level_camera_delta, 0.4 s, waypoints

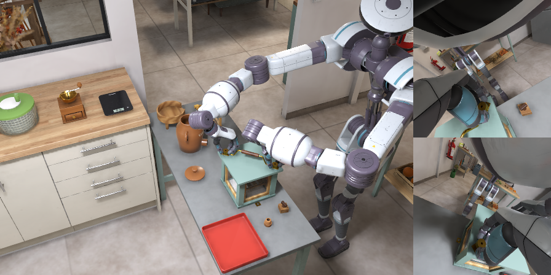R 74 1289 1372, 1 100 0, 98 -1 19, 18, tips 21 39 153, 34 79 154, 8 76 155. L 300 1289 1279, 0 100 1, -92 0 -40, 22, tips 22 -37 154, 34 -78 155, 10 -79 155. Base. Camera 1514, -1 66 75, 100 1 0

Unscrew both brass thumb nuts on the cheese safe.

R499501502502498501503t500498499i500502500m500502500 L501500501498502499482t502479494i499509498m499509496 B500500500
